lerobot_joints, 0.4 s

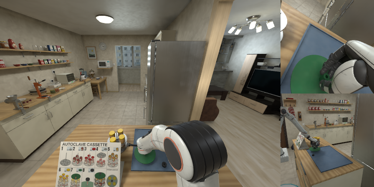R joints -19 16 128 -94 24 108, 595 115 72, 5 -1 -100, 97 -25 6, 11, tips 21 49 176, 34 81 178, 9 82 178, -14 57 87, -30 57 79. Torso joints 574. Base. Camera 35 157 819, 93 0 -37, 0 -100 0
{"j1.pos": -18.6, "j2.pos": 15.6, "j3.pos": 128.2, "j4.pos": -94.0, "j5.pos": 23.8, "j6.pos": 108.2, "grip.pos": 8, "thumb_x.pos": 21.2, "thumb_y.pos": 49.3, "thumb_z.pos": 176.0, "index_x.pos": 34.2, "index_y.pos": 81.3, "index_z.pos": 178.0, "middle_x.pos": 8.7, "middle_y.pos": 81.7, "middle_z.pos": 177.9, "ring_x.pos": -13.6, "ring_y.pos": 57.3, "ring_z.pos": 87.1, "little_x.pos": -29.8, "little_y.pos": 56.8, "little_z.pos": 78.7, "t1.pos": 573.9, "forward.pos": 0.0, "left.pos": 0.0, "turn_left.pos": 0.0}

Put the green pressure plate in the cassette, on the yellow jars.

{"j1.pos": -21.5, "j2.pos": 7.5, "j3.pos": 122.2, "j4.pos": -64.4, "j5.pos": 31.3, "j6.pos": 73.7, "grip.pos": 0, "thumb_x.pos": 23.1, "thumb_y.pos": 66.0, "thumb_z.pos": 170.5, "index_x.pos": 31.9, "index_y.pos": 71.8, "index_z.pos": 174.6, "middle_x.pos": 8.5, "middle_y.pos": 73.4, "middle_z.pos": 174.3, "ring_x.pos": -14.1, "ring_y.pos": 58.7, "ring_z.pos": 80.7, "little_x.pos": -30.3, "little_y.pos": 58.5, "little_z.pos": 73.8, "t1.pos": 574.0, "forward.pos": 0.1, "left.pos": -0.1, "turn_left.pos": 0.0}
